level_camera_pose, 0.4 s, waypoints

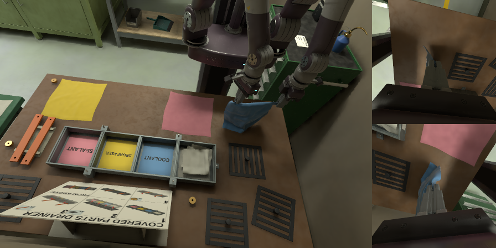R 278 610 514, 0 100 0, -41 1 91, 3. L 461 611 504, 0 100 -1, -8 -1 -100, 3. Base. Camera 812, 7 85 53, 100 -8 0
R569652379500600500459501591003 L615653376500600499492499400003 B500500500

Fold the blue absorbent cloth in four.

R570661387500600500459500591001 L616662384500600499492499400003
